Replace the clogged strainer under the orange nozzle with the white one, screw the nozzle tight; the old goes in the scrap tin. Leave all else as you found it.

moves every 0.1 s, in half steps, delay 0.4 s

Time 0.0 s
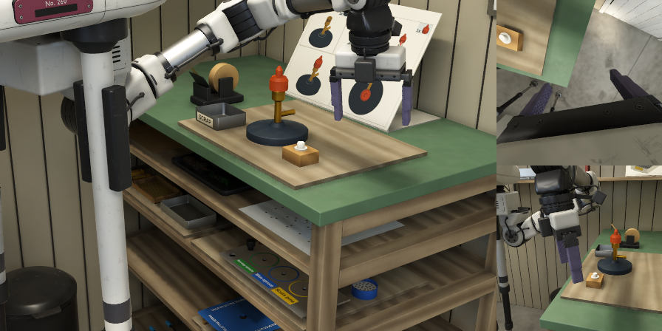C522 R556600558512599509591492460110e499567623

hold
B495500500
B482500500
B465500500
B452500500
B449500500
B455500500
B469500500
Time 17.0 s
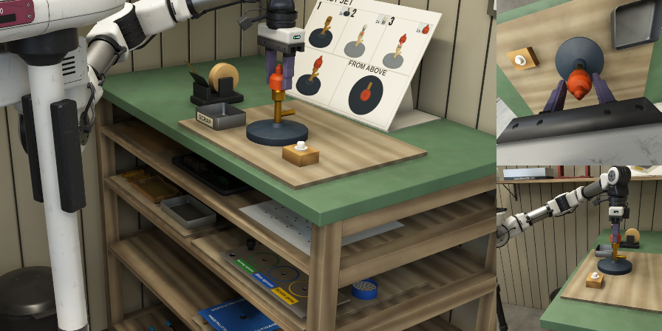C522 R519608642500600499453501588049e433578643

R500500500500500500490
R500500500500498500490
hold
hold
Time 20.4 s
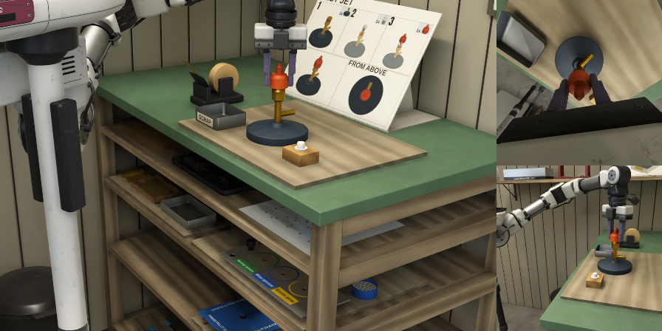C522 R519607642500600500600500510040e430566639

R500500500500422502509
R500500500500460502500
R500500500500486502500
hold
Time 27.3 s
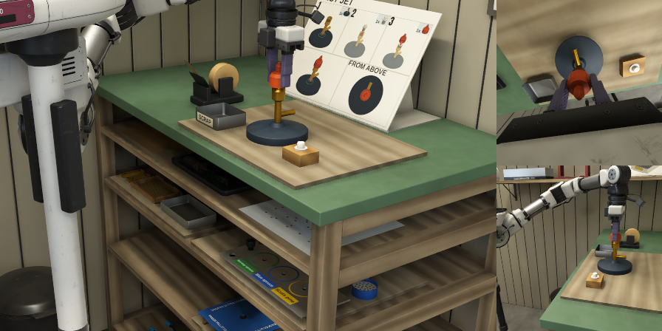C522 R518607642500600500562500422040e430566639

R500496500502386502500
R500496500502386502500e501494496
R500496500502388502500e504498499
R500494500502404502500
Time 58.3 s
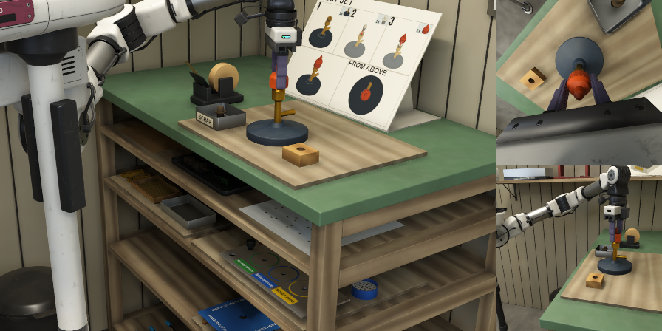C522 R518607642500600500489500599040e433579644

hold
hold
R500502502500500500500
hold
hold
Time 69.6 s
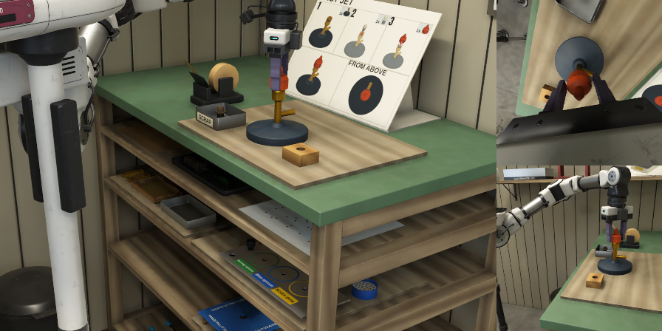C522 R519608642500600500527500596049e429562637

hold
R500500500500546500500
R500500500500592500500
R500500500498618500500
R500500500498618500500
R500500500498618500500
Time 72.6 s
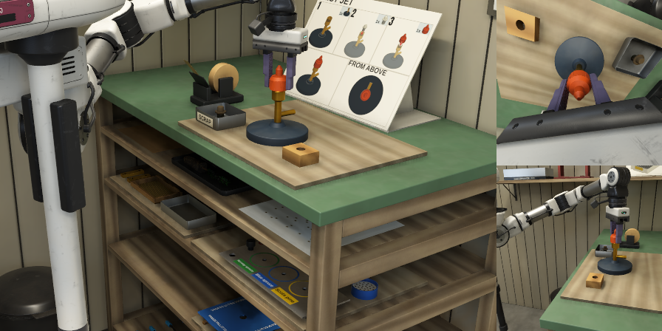C522 R519609642500600500415500553040e432576643

R500500500500540502500
R500500500500514502500
R500500500
hold
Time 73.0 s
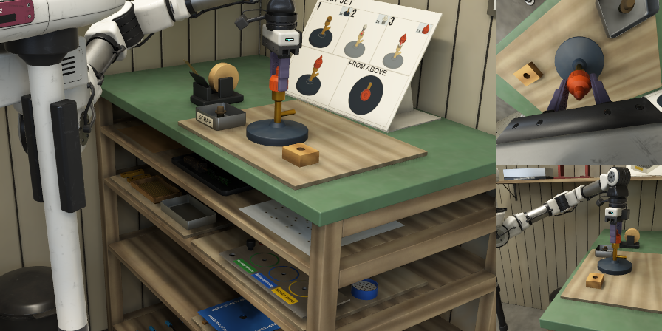C522 R519609642500600500478500598040e432577643

hold
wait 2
R500500500500456500500
R500500500500410500500
R500500500502388500500
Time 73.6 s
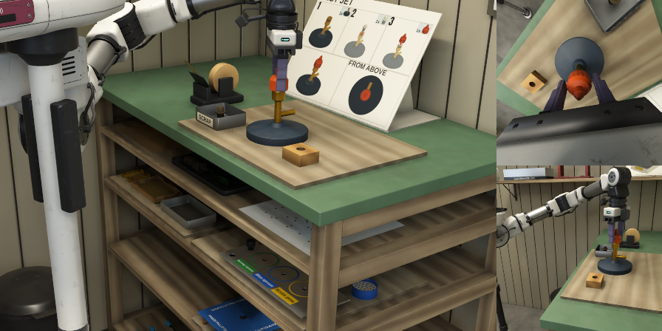C522 R519609642499600500488500599049e433578643

R500500500502386500500
R500500500500386500500
R500498500500386500500e490466488
R500500500500386500500
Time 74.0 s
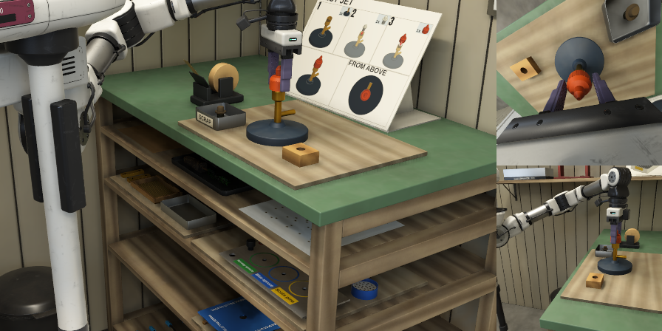C522 R519609642500600499451500587049e432576643

R500500500502386500500
R500500500500386500500e497490495
R500500500500386500500e498500500
R500500500500386500500e498500500
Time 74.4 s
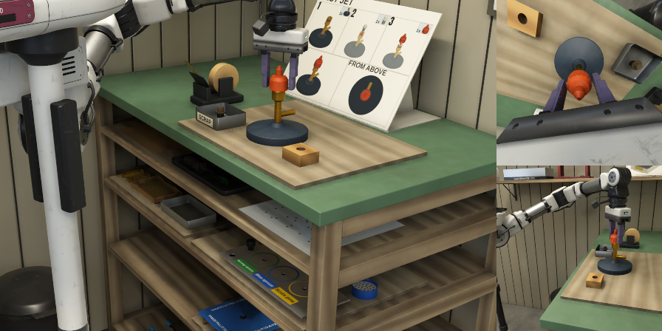C522 R519609642500600500401500515049e430569640

R500500500502392500460e500504502
R500498500502426500460
R500500500500462500460
hold
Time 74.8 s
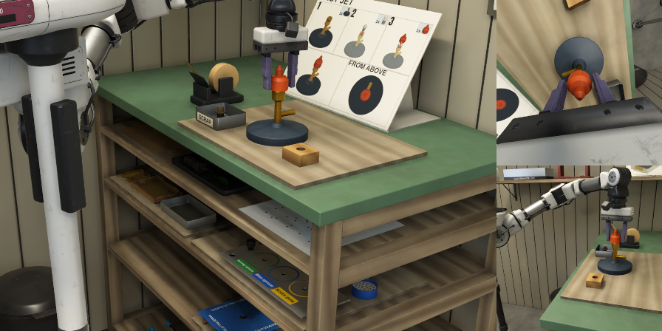C522 R519609642500600500415500448049e430567639

R500500500500496500460
R500500500500500500490
R500500500500500500490
R500500500500500500490
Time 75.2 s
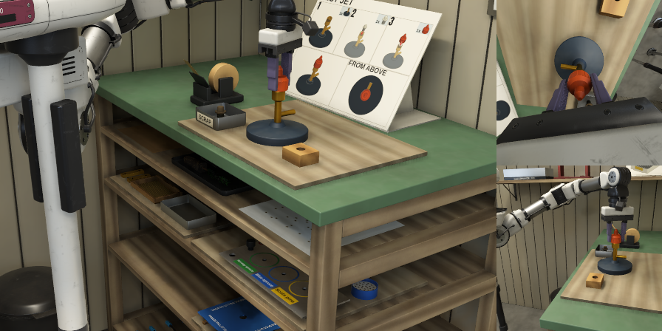C522 R519609642500600500446500416040e430567639

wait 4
R500500500500544500500
R500500500500590500500
R500500500498612500500
R500500500498612500500
R500500500498612500500
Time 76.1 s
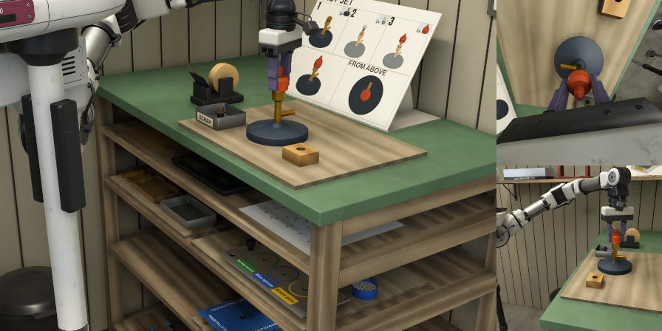C522 R519609642500600500445500416039e430567639

R500500500498606500500
R500500500498588500500
R500500500498570500500
R500500500498558500500
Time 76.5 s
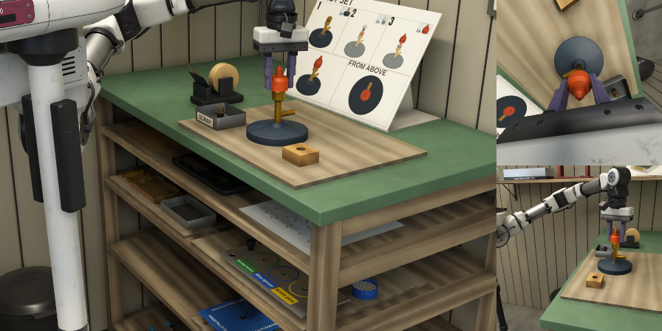C522 R519609642500600500402500478039e431572641

R500500500498556500500
R500500500498556500500e498490498
R500500500498556500500
R500500500498544500500e498490498
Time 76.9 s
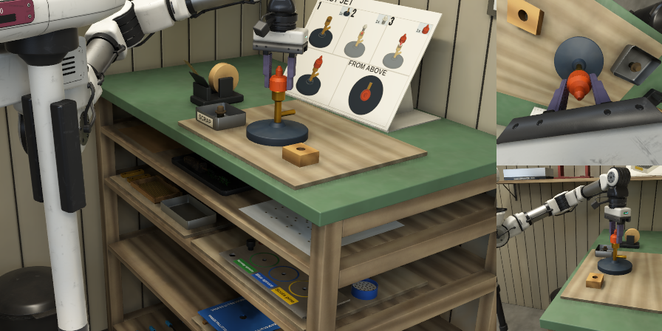C522 R519609642500600501407500536039e432576643

R500500500498530502500
R500500500500516502500
hold
R500500500
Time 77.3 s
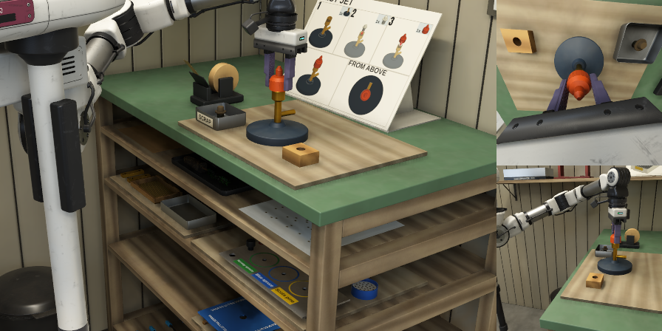C522 R519609642500600500425500566040e432576643

hold
R500500500500502500530
hold
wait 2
R500500500500502500500
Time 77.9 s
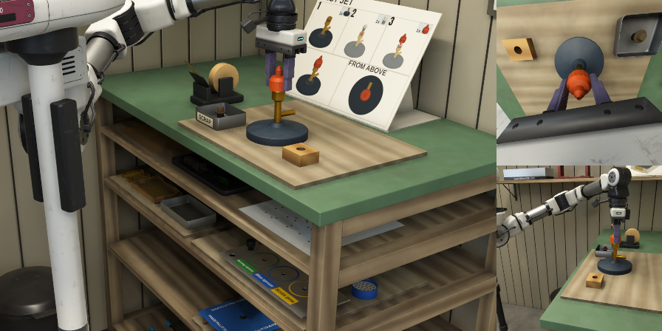C522 R519609642500600499431500572040e432576643

hold
R500496500
R500476500
R500454500502500498500
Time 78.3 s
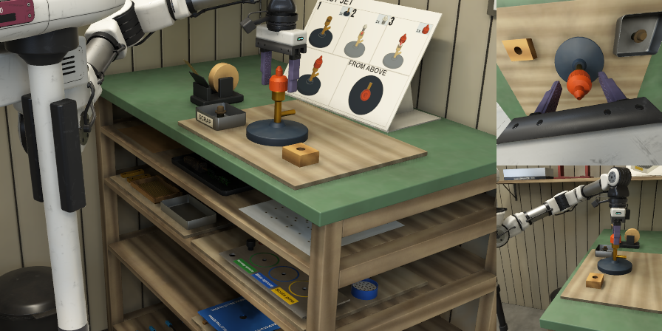C522 R519609642500600500432500573070e432576643

R498436498506496493500
R495432495511492486520
R493444494515488478500
R491458494517486475500
R491466494520486471500
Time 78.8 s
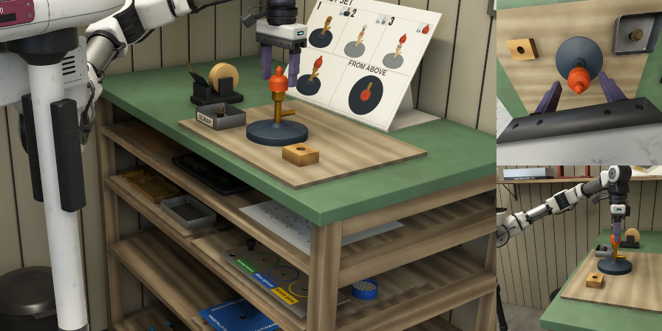C522 R519605642500600500432500573070e433574642

R488468489520486469500
R482472486519486469500
R477478481519488469500e440510504
R474480478519490469500e447530512
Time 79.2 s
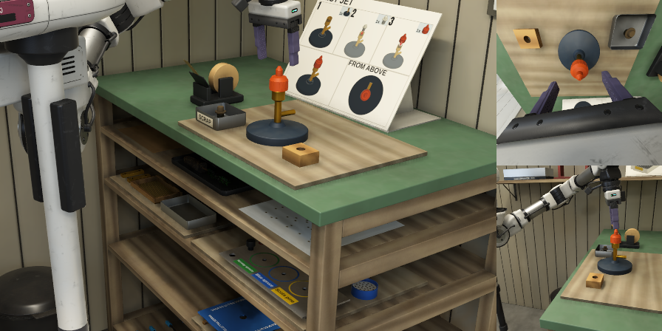C522 R517592641515598512426503567090e423567640

R472482478517490469500e447530510
R473482480516490471500e449516502
R475484481514490472500
R483486484510494480500
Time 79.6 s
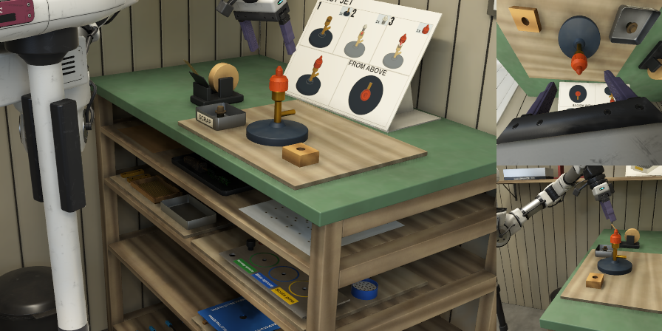C522 R514587638532591526422510562090e413567640

R488492489507496487500
R495496495
R498500498500500498500
R500500502
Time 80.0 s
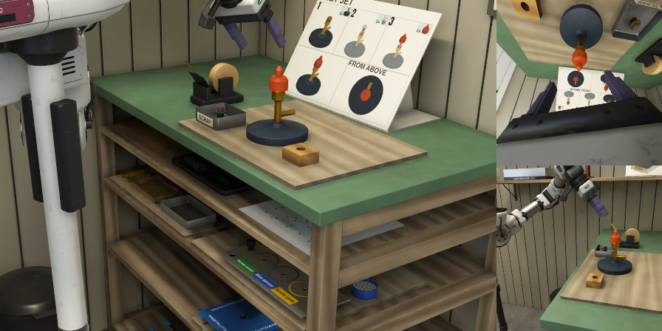C522 R509583634548579539421520558090e402571641

hold
hold
hold
hold
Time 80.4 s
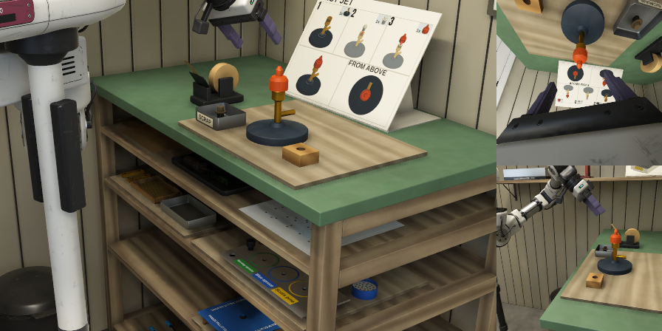C522 R507582632552575542421523557090e399571641

hold
hold
hold
hold
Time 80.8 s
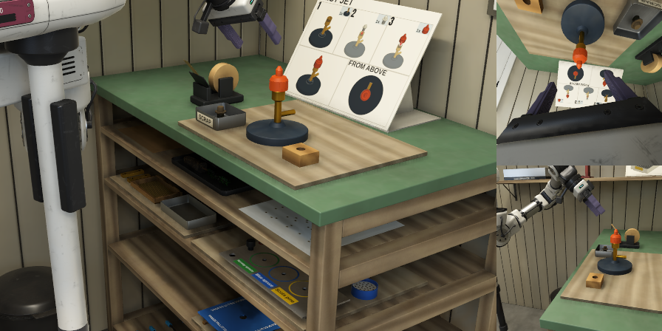C522 R507582632552575542421523557090e399572641

hold
hold
hold
hold
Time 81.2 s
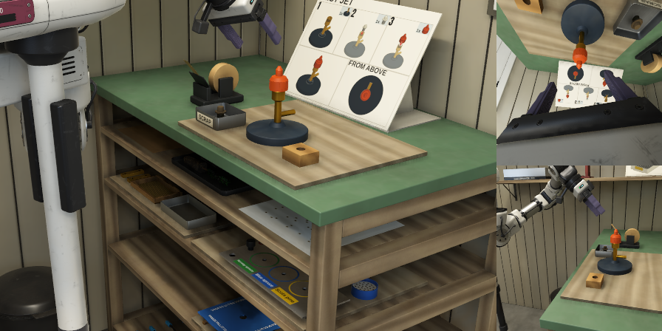C522 R507582632552575542421523557090e399572641

done
